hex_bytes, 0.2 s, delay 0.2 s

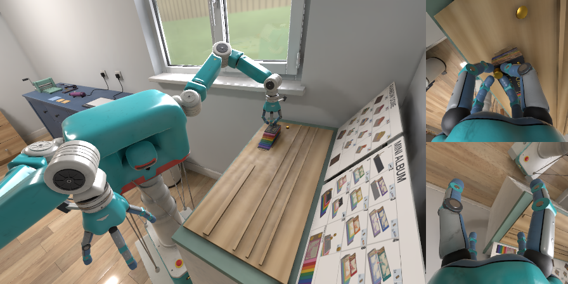R -258 403 253, -1 100 0, 80 1 60, 126, tips 0 -73 123, 72 0 123, 0 72 123, -72 0 123. L 242 545 941, 0 100 1, 97 0 -23, 20, tips 0 18 123, 16 0 123, 0 -16 122, -16 0 122. Base. Camera 611, -7 56 83, 99 13 0

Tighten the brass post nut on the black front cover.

8008008008008008000008008008008008008008008008008008008008038027F07EC80B5C8D5E80080080080E8007FE8007F2806800800800800800800
